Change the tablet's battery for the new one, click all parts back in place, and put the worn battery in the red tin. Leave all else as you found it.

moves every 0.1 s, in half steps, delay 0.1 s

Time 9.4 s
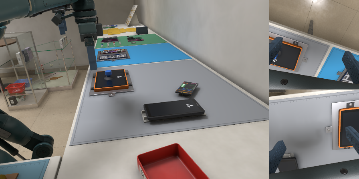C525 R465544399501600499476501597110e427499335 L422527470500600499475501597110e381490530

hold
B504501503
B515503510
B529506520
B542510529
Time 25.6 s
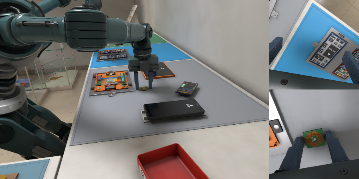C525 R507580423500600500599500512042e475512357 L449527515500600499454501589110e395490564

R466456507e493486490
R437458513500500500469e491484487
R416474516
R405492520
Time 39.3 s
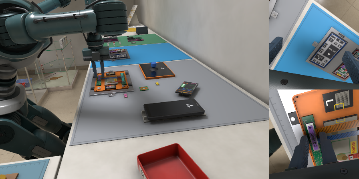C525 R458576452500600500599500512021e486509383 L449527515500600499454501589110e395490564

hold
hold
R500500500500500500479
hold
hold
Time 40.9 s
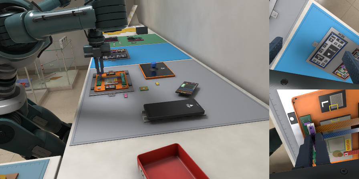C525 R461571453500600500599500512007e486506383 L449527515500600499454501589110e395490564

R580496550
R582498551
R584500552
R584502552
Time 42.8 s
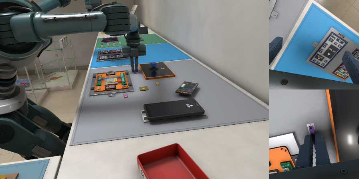C525 R498580475500600500599500512007e487512402 L449527515500600499454501589110e395490564

hold
hold
R500496500
R498478499
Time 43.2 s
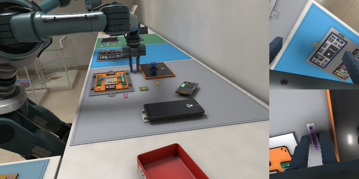C525 R498580475500600500599500512021e487512403 L449527515500600499454501589110e395490564

R497460492
R484456464
R468462435500500500489
R460478414
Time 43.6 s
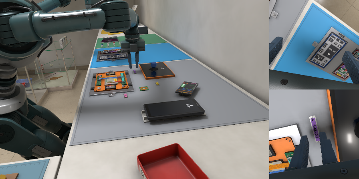C525 R497573472500600500599500511021e487508398 L449527515500600499454501589110e395490564

R457494408
R460508418
R470514436
R483520461
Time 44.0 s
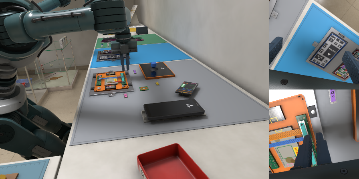C525 R488571454500600501599500511010e485507379 L449527515500600499454501589110e395490564

R492524483
R497520497
R500514500
R500508500
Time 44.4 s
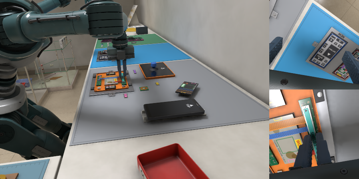C525 R485575449500600500599500512010e483509374 L449527515500600499454501589110e395490564

R500506500
R500506500500500500490
hold
hold
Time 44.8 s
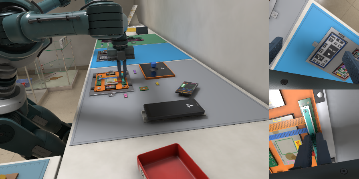C525 R485576449500600500599500512008e483509374 L449527515500600499454501589110e395490564

hold
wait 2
R498502499
R498498499499500502521
hold
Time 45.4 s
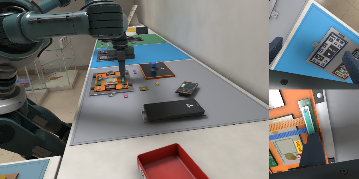C525 R485576449500600500599500512000e483509374 L449527515500600499454501589110e395490564

hold
hold
hold
hold
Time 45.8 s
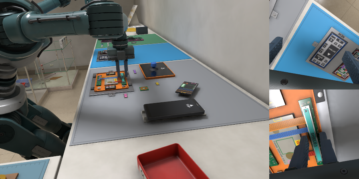C525 R485576449500600500599500512021e483509374 L449527515500600499454501589110e395490564

hold
R500502500
R500504500
R500504500
hold
R500500500500500500479
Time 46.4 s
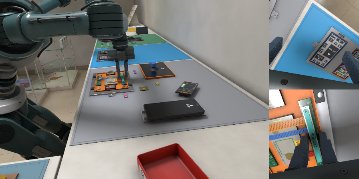C525 R485576449500600500599500512021e483510374 L449527515500600499454501589110e395490564

hold
hold
hold
hold
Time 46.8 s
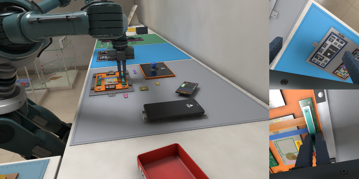C525 R485576449499600500599501512007e483510374 L449527515500600499454501589110e395490564

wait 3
R503492499
R504484500
R511478501500500500500
R514478502
